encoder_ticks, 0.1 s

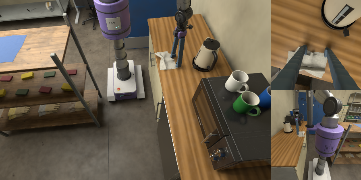R joints -48 56 110 8 13 -59, 457 498 925, -1 4 -100, 99 17 0, 89. Torso joints 440. Camera 1406 129 1933, -56 0 -83, 8 100 -5
1499,2683,3296,2137,2200,1376,89,440

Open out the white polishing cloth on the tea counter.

1518,2694,3266,2139,2222,1355,89,440
